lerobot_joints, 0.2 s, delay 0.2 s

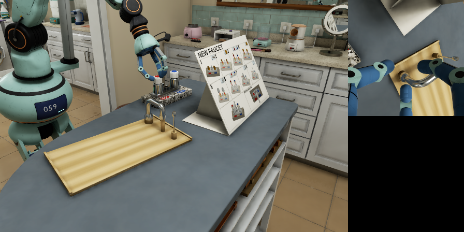R joints -26 18 109 131 -24 -52, 530 190 1004, 53 -3 -85, 40 -87 27, 37, tips 0 -27 147, 23 14 146, -23 13 146. Torso joints 266. Camera 1140 -494 1292, -55 70 -45, 79 62 0
{"j1.pos": -25.9, "j2.pos": 17.9, "j3.pos": 108.9, "j4.pos": 131.4, "j5.pos": -24.0, "j6.pos": -52.4, "grip.pos": 26, "thumb_x.pos": 0.0, "thumb_y.pos": -26.9, "thumb_z.pos": 146.8, "index_x.pos": 22.9, "index_y.pos": 13.6, "index_z.pos": 146.3, "middle_x.pos": -23.0, "middle_y.pos": 13.3, "middle_z.pos": 146.4, "t1.pos": 266.3}

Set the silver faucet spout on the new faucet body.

{"j1.pos": -18.5, "j2.pos": 20.6, "j3.pos": 108.9, "j4.pos": 120.6, "j5.pos": -22.1, "j6.pos": -38.9, "grip.pos": 26, "thumb_x.pos": 0.0, "thumb_y.pos": -27.0, "thumb_z.pos": 146.4, "index_x.pos": 22.3, "index_y.pos": 13.0, "index_z.pos": 146.7, "middle_x.pos": -23.5, "middle_y.pos": 13.2, "middle_z.pos": 146.8, "t1.pos": 266.3}
